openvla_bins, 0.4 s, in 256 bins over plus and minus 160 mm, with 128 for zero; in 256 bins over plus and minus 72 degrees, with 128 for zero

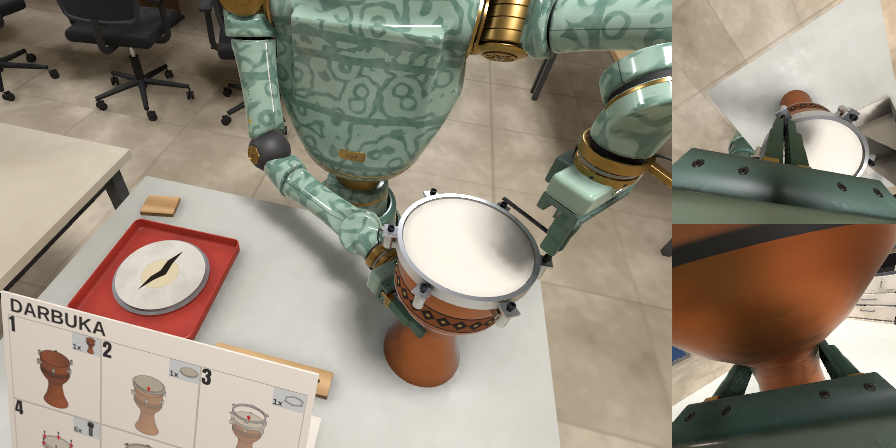R 171 153 700, 59 67 -45, -80 41 -45, 82. L 281 23 534, -5 69 73, -83 37 -41, 4. Base. Camera 732, 5 -69 -72

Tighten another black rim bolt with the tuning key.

128 128 128 128 128 128 166 127 130 130 128 128 128 0 128 128 128
